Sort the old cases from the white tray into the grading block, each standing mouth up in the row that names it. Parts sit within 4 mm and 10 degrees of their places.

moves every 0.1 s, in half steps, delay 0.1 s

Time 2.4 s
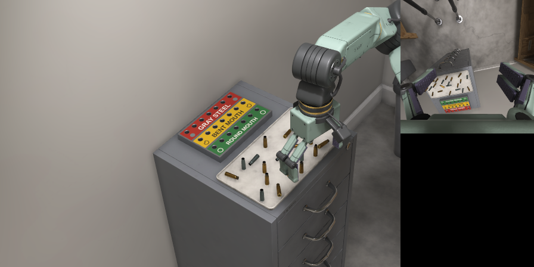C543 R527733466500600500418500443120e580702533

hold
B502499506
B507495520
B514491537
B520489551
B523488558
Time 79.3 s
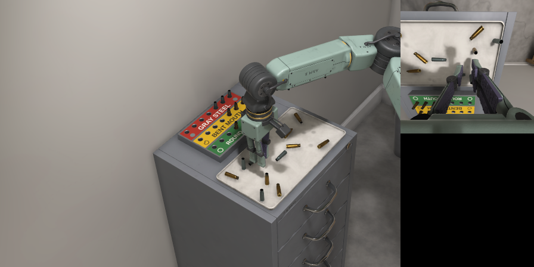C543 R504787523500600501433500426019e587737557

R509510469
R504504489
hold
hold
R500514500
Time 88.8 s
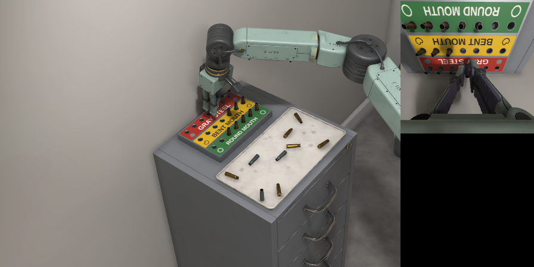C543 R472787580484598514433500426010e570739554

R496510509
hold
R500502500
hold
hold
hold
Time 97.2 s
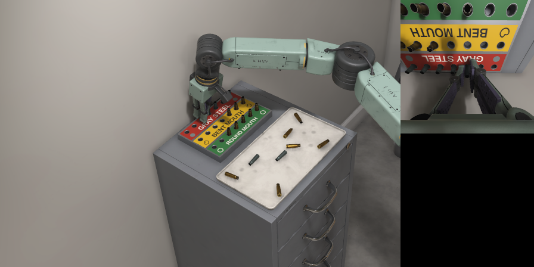C543 R465792578484597516433500426010e564742552

R500508500500500500509
hold
hold
hold
hold
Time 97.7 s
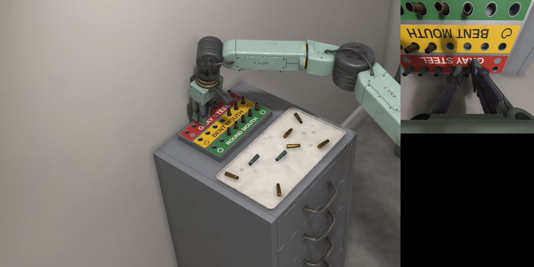C543 R465794578484597516433500426019e564743553

hold
R500482500
R500464496
R510466475498498496500
R519484448496494493500
R530496425496492491500
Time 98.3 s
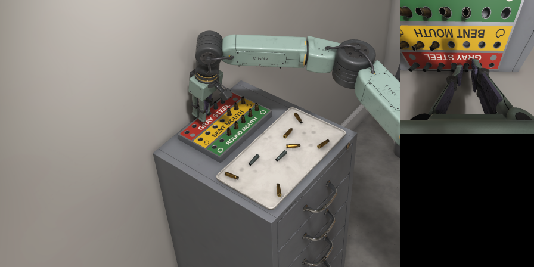C543 R466789576484598515433501426019e564740552

R536498406494492492500
R540498397493492490500
R539500398490490489500e516504505
R540502395490490489500
R540502397490490489500
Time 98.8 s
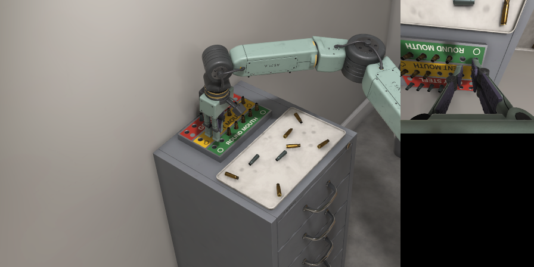C543 R475788552491599509439502420019e570738554

R540500395490490489500
R536500402490492489500
R529500423494494492500
R519500448495494494500
R509500473
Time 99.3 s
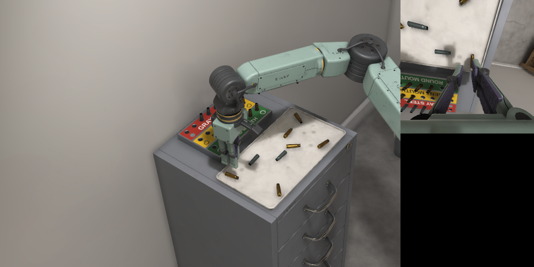C543 R485788527499600502446501416019e571738554

hold
hold
R500500500
R500504500
R499520498
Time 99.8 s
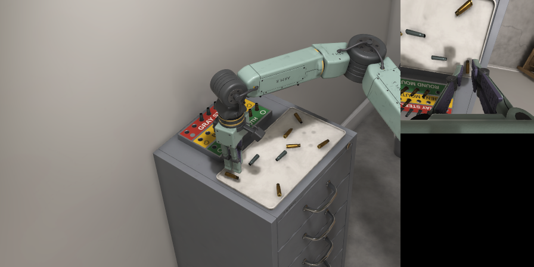C543 R486788523500600500447500415019e570738554

R499536498
R499546498
R501544502
R501536502
R500526500
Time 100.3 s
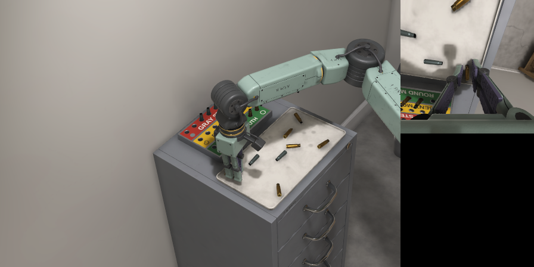C543 R486797523500600500447500415019e570742555

R500514500
R500504500500500500490
hold
hold
R500502500500500500500
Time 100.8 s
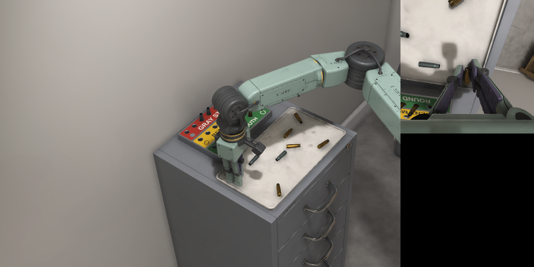C543 R486801523500600500447500415015e571744555

hold
hold
R500498500500502500497
R499482503500506500500
R496460504500514500500
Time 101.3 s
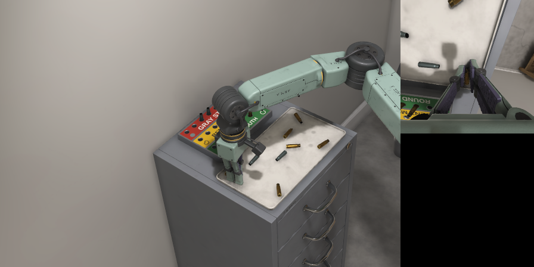C543 R486801523500600500447500415010e571744555

R487444509500536500500
R479442515500560500500
R476460519500572500500
R476482519500576500500
R474498520500576500500
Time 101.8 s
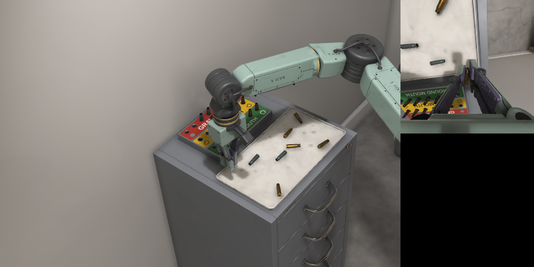C543 R482789526500600500418500442009e568737553

R474500520499576503500
R477500521493578513500
R478500520487576522500
R481502521475576535500e567542527
R482502522467576546500
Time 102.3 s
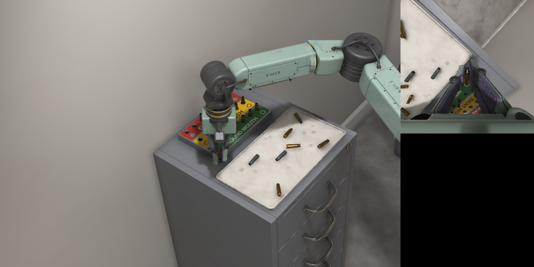C543 R476788531492600496401492509009e569736553

R483504524457574548500
R482502522452570546500
R481506521444566544500
R481506521438560542500
R483508520439550535500
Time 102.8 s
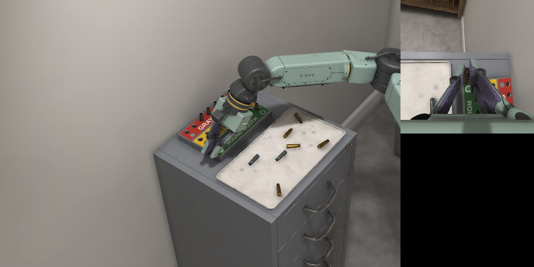C543 R471789537445581480437476574009e593757559

R486510516444540528500
R491514509466522517500
R497518504484510508500
R501516502
R505512502503500496500
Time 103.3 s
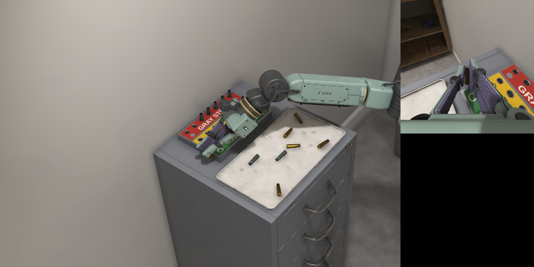C543 R468792541423557472466500594009e603778555

R511500504505500488500
R516492505508500480500
R516488505507500479500
R514490506506500481500
R510492506504500489507
